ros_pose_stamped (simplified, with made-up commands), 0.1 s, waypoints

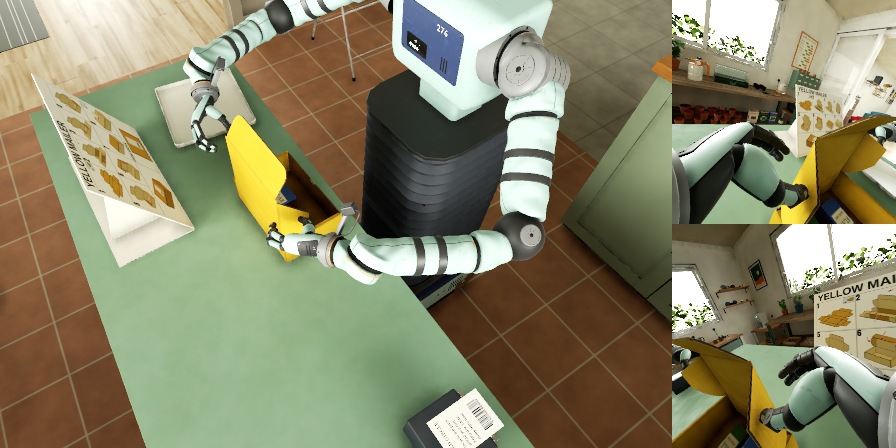R 552 -155 1004, -21 87 -45, 97 24 1, 42, tips 12 12 104, 17 67 105, 4 67 105. L 550 134 1005, -21 -87 -44, -97 24 -1, 43, tips 12 -12 104, 17 -67 105, 4 -67 105. Base. Camera 763 625 1775, -31 -47 -83, -82 57 -1
right_pose: {position: {x: 0.5522, y: -0.1547, z: 1.0037}, orientation: {x: -0.521, y: -0.673, z: -0.326, w: 0.412}}
right_gripper: {position: 0.0423}
right_thumb: {thumb_x: 0.0123, thumb_y: 0.0119, thumb_z: 0.1042}
right_index: {index_x: 0.0175, index_y: 0.0670, index_z: 0.1052}
right_middle: {middle_x: 0.0036, middle_y: 0.0667, middle_z: 0.1051}
left_pose: {position: {x: 0.5503, y: 0.1339, z: 1.0052}, orientation: {x: 0.522, y: -0.670, z: 0.330, w: 0.412}}
left_gripper: {position: 0.0428}
left_thumb: {thumb_x: 0.0124, thumb_y: -0.0119, thumb_z: 0.1043}
left_index: {index_x: 0.0174, index_y: -0.0672, index_z: 0.1054}
left_middle: {middle_x: 0.0036, middle_y: -0.0673, middle_z: 0.1051}
base: {forward: 0.0000, left: 0.0000, turn_left: 0.000}

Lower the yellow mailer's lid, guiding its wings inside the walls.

right_pose: {position: {x: 0.5414, y: -0.1392, z: 1.0031}, orientation: {x: -0.476, y: -0.689, z: -0.323, w: 0.441}}
right_thumb: {thumb_x: 0.0126, thumb_y: 0.0121, thumb_z: 0.1042}
right_index: {index_x: 0.0175, index_y: 0.0672, index_z: 0.1053}
right_middle: {middle_x: 0.0036, middle_y: 0.0664, middle_z: 0.1051}
left_pose: {position: {x: 0.5394, y: 0.1185, z: 1.0041}, orientation: {x: 0.475, y: -0.690, z: 0.325, w: 0.439}}
left_gripper: {position: 0.0427}
left_thumb: {thumb_x: 0.0127, thumb_y: -0.0121, thumb_z: 0.1043}
left_index: {index_x: 0.0174, index_y: -0.0669, index_z: 0.1054}
left_middle: {middle_x: 0.0036, middle_y: -0.0674, middle_z: 0.1050}
base: {forward: 0.0001, left: 0.0002, turn_left: 0.000}
